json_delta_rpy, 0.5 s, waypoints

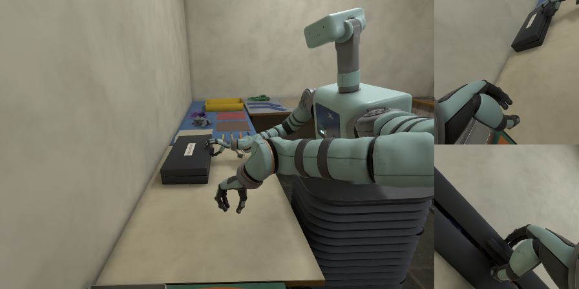R 560 -327 64, 80 -2 -60, 60 -1 80, 48, tips 12 10 104, 18 71 105, 4 72 105. L 471 276 162, 0 0 -100, -87 49 0, 22, tips 13 -22 104, 17 -57 105, 4 -57 105. Base. Camera 491 772 548, 3 -93 -38, -100 -1 -4

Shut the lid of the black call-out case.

{"right": {"position": {"x": 0.2, "y": -0.1, "z": -9.4}, "rotation": {"roll": 0.1, "pitch": 0.7, "yaw": 0.1}, "grip": 0.42, "thumb": {"thumb_x": 0.1, "thumb_y": -0.1, "thumb_z": 0.0}, "index": {"index_x": -0.5, "index_y": -9.1, "index_z": 0.1}, "middle": {"middle_x": 0.3, "middle_y": -9.3, "middle_z": -0.8}}, "left": {"position": {"x": 0.6, "y": -0.1, "z": -0.1}, "index": {"index_x": 0.0, "index_y": 0.1, "index_z": 0.0}, "middle": {"middle_x": 0.1, "middle_y": -0.5, "middle_z": 0.1}}, "base": {"forward": 0.1, "left": 0.0, "turn_left": 0.0}}
